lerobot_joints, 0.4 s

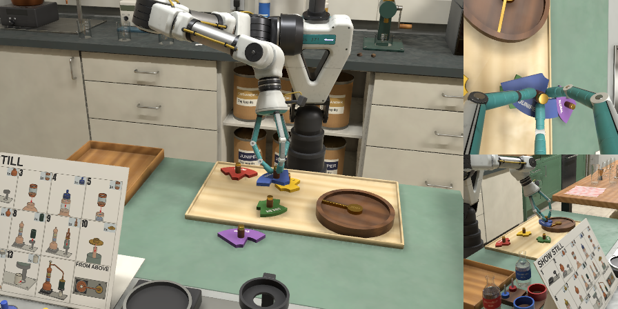R joints 125 51 -115 120 -100 63 -70, 558 -130 896, 43 11 -89, 72 -64 27, 16, tips 0 -14 199, 13 7 199, -12 6 200. Torso joints 248. Camera 1766 -174 1516, -90 -5 -43, -6 100 1
{"j1.pos": 125.0, "j2.pos": 50.7, "j3.pos": -115.4, "j4.pos": 119.5, "j5.pos": -99.5, "j6.pos": 62.6, "j7.pos": -69.9, "grip.pos": 9, "thumb_x.pos": 0.0, "thumb_y.pos": -14.5, "thumb_z.pos": 199.3, "index_x.pos": 13.2, "index_y.pos": 7.2, "index_z.pos": 199.0, "middle_x.pos": -12.2, "middle_y.pos": 5.9, "middle_z.pos": 199.6, "t1.pos": 248.1}

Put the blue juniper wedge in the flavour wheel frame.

{"j1.pos": 118.6, "j2.pos": 44.6, "j3.pos": -111.5, "j4.pos": 108.8, "j5.pos": -86.2, "j6.pos": 56.8, "j7.pos": -109.0, "grip.pos": 1, "thumb_x.pos": 0.0, "thumb_y.pos": -11.4, "thumb_z.pos": 198.4, "index_x.pos": 11.0, "index_y.pos": 6.4, "index_z.pos": 198.6, "middle_x.pos": -8.2, "middle_y.pos": 3.9, "middle_z.pos": 198.6, "t1.pos": 247.9}
